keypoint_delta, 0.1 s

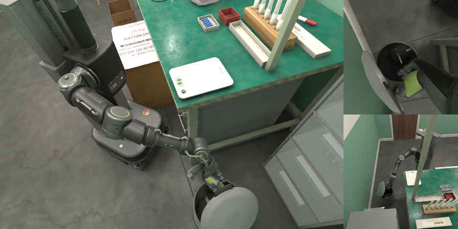R 115 807 172, 63 38 -68, -25 93 28, 30, tips 16 27 113, 25 74 114, 6 72 114, -11 70 111, -28 73 99. Camera 1315, -8 82 56, 100 10 0

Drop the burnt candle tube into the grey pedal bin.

R500500500502492498498507502t501494500i500501500m500503500r500505500l500504499
